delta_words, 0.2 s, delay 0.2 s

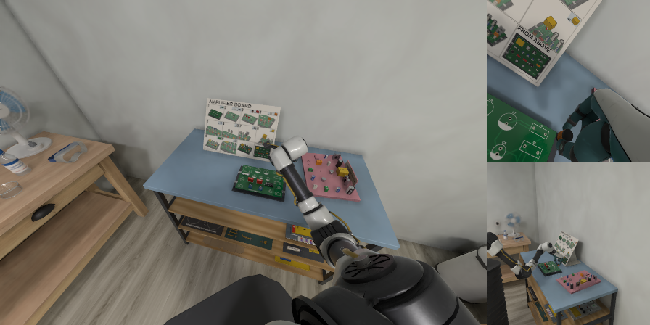R 204 551 562, 0 100 0, 31 0 95, 5, tips 15 32 124, 16 59 125, 7 45 63, -10 43 56, -22 42 51. Base. Head -26 41. Camera 636, 1 68 73, 100 -1 0

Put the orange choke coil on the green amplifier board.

R left 122 near 17 ccw 26 close 5t501513496i502488496m500499501r500500500l501499501 B500500500 E501500
